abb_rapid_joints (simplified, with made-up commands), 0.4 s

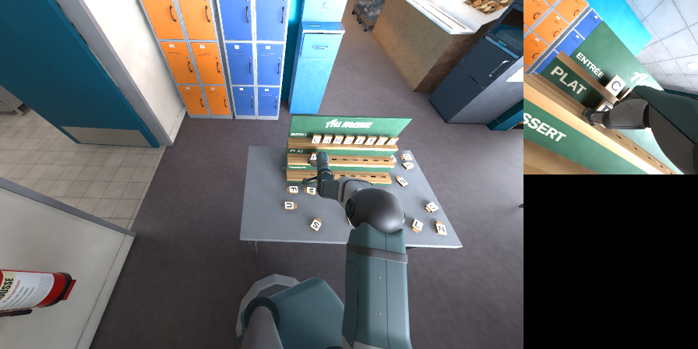R joints -60 64 86 -47 2, 422 655 107, 30 56 -77, 42 65 64, 0, tips 58 38 118, 21 42 64, 4 53 123. Torso joints 710. Base. Head 70 58. Camera -37 238 828, 18 50 -84, 94 -34 0
MoveAbsJ [-59.8,64.5,86.2,-47.1,2.4], v10, fine, tool0;
g_MoveTo 0.0;
Set_thumb [58.5,38.0,117.7];
Set_index [21.1,41.8,63.8];
Set_middle [4.5,52.6,122.8];
Set_torso [710.3];
Set_base [0.0,0.0,0.0];
Set_head [69.9,57.6];

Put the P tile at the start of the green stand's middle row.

MoveAbsJ [-57.3,57.5,97.7,-45.4,3.6], v150, fine, tool0;
Set_thumb [50.9,34.2,120.9];
Set_index [21.0,41.8,63.9];
Set_middle [4.1,53.3,123.4];
Set_base [-0.2,0.0,0.0];
Set_head [69.8,57.6];
